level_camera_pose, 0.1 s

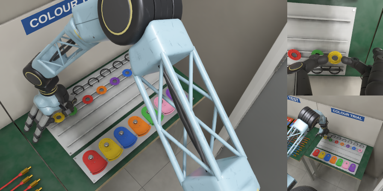R -277 917 536, -2 100 -1, -72 -2 -69, 35, tips 0 -31 158, 30 115 165, 0 27 160, -30 114 165. Camera 951, 5 81 58, 100 -6 0
R431729384498600499428498431035t500500500i500500500m500500500r500500500

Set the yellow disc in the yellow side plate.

R440729379498600498428498431032t500502500i500502499m500498499r500502498
